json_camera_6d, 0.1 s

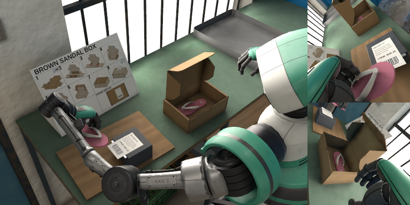R 407 -131 1417, -27 70 66, -96 -18 -20, 35, tips 15 22 124, 21 72 125, 4 72 126, -13 72 122, -27 75 109. L -231 106 1175, -1 74 68, -67 49 -55, 44, tips 15 -15 124, 21 -75 125, 4 -74 126, -13 -71 121, -28 -90 109. Base. Camera 1867, 1 -73 -69
{"right": {"position": [0.407, -0.131, 1.417], "rotation": [0.028, 0.688, -0.725, -0.963, -0.176, -0.204], "gripper": 0.035, "thumb": [0.015, 0.022, 0.124], "index": [0.021, 0.072, 0.125], "middle": [0.004, 0.072, 0.126], "ring": [-0.013, 0.072, 0.122], "little": [-0.027, 0.075, 0.109]}, "left": {"position": [-0.231, 0.106, 1.175], "rotation": [0.739, 0.462, -0.490, -0.673, 0.494, -0.550], "gripper": 0.044, "thumb": [0.015, -0.015, 0.124], "index": [0.021, -0.075, 0.125], "middle": [0.004, -0.074, 0.126], "ring": [-0.013, -0.071, 0.121], "little": [-0.028, -0.090, 0.109]}, "base": [0.000, 0.000, 0.000]}

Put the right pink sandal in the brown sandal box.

{"right": {"position": [0.405, -0.131, 1.416], "rotation": [0.028, 0.688, -0.725, -0.964, -0.174, -0.203], "gripper": 0.035, "thumb": [0.015, 0.021, 0.124], "index": [0.021, 0.072, 0.125], "middle": [0.004, 0.072, 0.126], "ring": [-0.013, 0.073, 0.121], "little": [-0.027, 0.075, 0.109]}, "left": {"position": [-0.232, 0.107, 1.175], "rotation": [0.739, 0.461, -0.491, -0.673, 0.495, -0.549], "gripper": 0.030, "thumb": [0.014, -0.032, 0.122], "index": [0.021, -0.067, 0.124], "middle": [0.004, -0.067, 0.124], "ring": [-0.012, -0.069, 0.121], "little": [-0.027, -0.090, 0.109]}, "base": [0.000, -0.010, -0.002]}
